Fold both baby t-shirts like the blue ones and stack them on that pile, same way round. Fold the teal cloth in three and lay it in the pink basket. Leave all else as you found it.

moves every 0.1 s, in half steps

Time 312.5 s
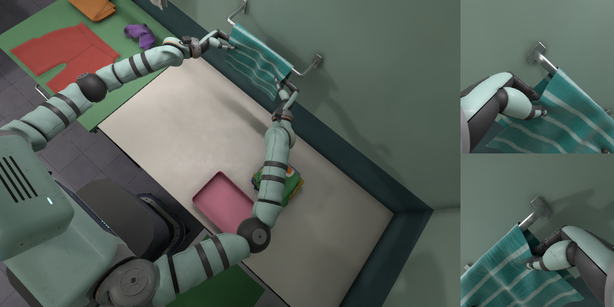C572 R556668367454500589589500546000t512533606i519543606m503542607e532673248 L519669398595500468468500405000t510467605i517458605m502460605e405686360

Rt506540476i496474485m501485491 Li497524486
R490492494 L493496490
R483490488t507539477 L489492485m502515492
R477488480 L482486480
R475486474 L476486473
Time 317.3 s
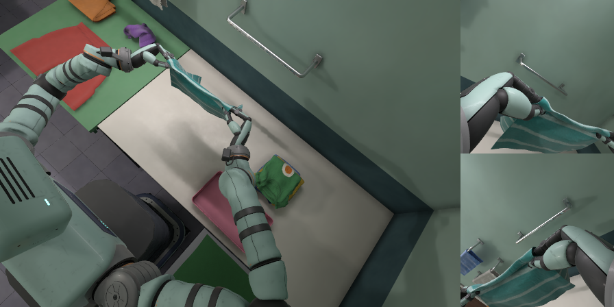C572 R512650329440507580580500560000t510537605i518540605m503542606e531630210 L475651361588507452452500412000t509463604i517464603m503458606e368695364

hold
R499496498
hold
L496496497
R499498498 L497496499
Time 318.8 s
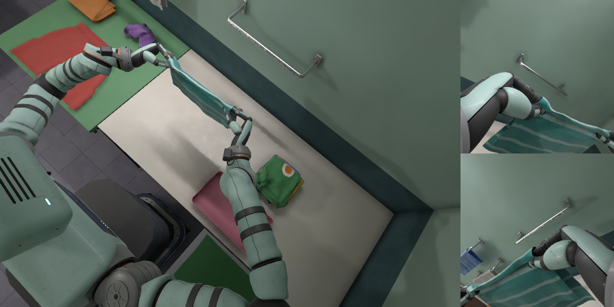C572 R513650329440507580580500560000t510537605i518540605m503542606e531630210 L475651361588507452452500412000t509463604i517464603m503458606e368695364

hold
hold
hold
hold
hold
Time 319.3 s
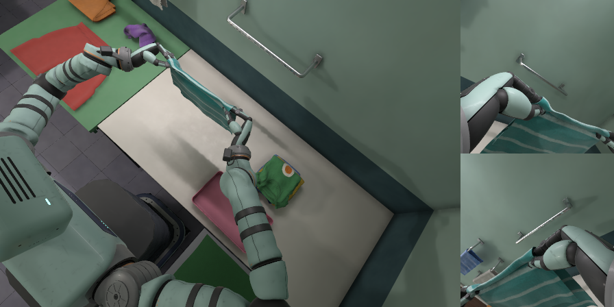C572 R513650329440507580580500560000t510537605i518540605m503542607e531630210 L475651361588507452452500412000t509463604i517464603m503458606e368695364

hold
hold
hold
hold
hold
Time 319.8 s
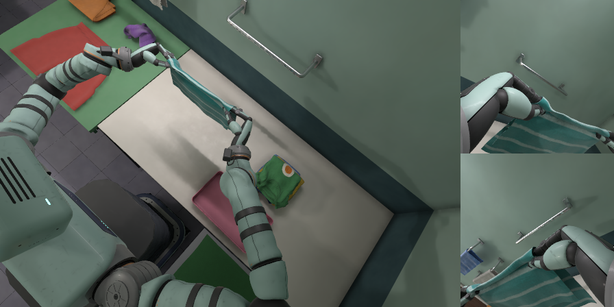C572 R513650329440507580580500560000t510537605i518540605m503542606e531630210 L475651361588507452452500412000t509463604i517464603m503458606e368695364

hold
hold
hold
hold
hold
hold
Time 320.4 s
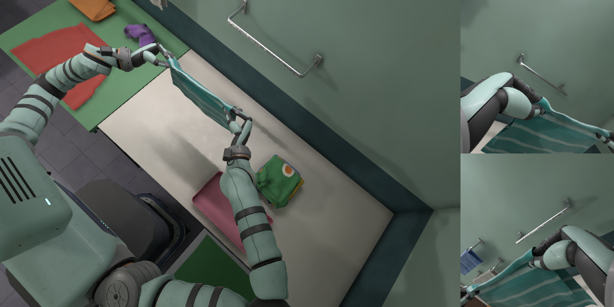C572 R513650329440507580580500560000t510537605i518540605m503542606e531630210 L475651361588507452452500412000t509463604i517464603m503458606e368695364

hold
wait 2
R494508501495502504500 L494510501495498504500
R489522505487504510500e492478521 L489522505489498510500
R485534509480504514500e486464531 L484532508483496517500
R481542511477506517500e482458537 L481542511479494521500
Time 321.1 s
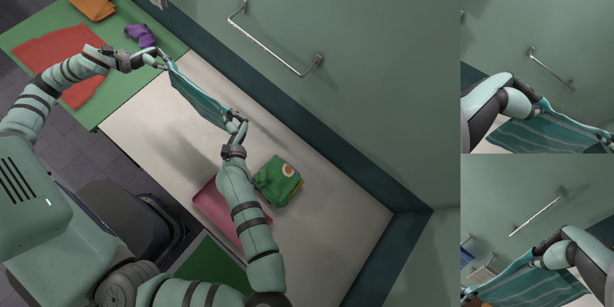C572 R511656330441510580581514558000t510537605i518540605m503542606e529626213 L473657363588510454455487412000t509463604i517464603m503458606e365694364

R481544511474508519500e478456543 L481546511477492522500
R484544508474506519500e476456542 L483542510478494524500
R486542504474506519500e470456545 L486542507478494524500
R489542505474506519500e468456548 L489542505478494524500
R493540503475506518500m502485491e468462546 L492540502478494524500
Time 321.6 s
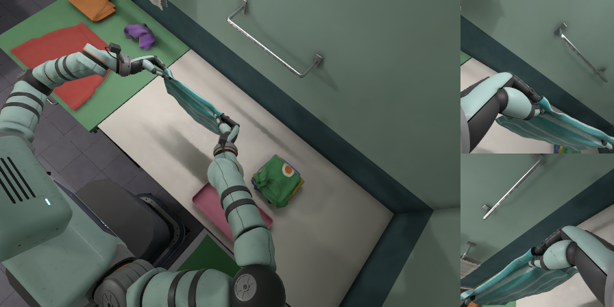C572 R507669333443519580578542546000t511537605i518540605m503542606e522614225 L469670366588519456466459415000t509463604i517464603m503458606e359691365

R495540498475506518500e472470540 L493538499477496522500m502516491
R496540495475504518500e477480535 L496538497477496522500
R498536496475504518500e482486533 L498536496479496521500
R498536496475504518500e489496529 L498536496479498521500
R497536495477502517500 L496536495479498521500
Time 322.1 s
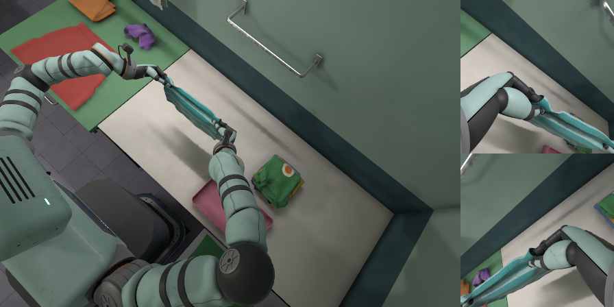C572 R506680333442526577571562532000t511537605i518540605m503542606e517609233 L468681365585526454478438425000t509463604i517464603m503458607e359687366

R497536495477500517500 L496534495479500521500
R497532495479500516500 L498532496480500518500
R497532495480500518500 L498532496480500518500
R497532495480498518500 L496532495480502518500
R497530495482498517500 L496530495481502516500
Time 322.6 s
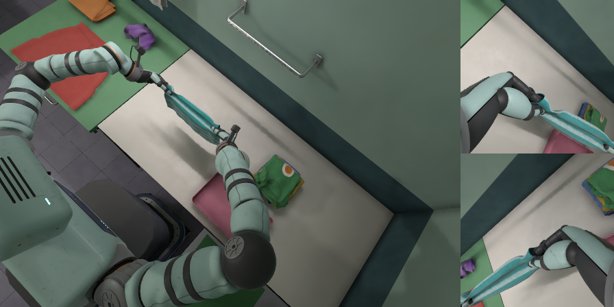C572 R505691332436531571558580517000t511537605i518540605m503542606e519613238 L467692364579531447492420441000t509463604i517464603m503457607e361685367

R497526495483498517500e525536506 L496526495480502514500
R497520495489498514500 L496520497485502511500
R500512496494498510500 L498512496491502509500
R500504496495498504500 L498504496
R498498496498500501500 L496500497498500501500
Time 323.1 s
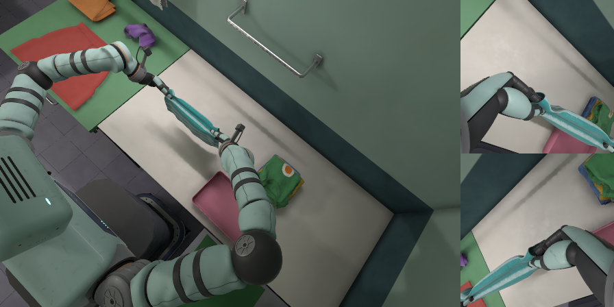C572 R505696331432531567550586510000t511537605i518540605m503541606e523620238 L467697364576531443497414449000t509463604i517464603m503457607e362684367

hold
hold
L499496498
hold
R501498497 L502498499
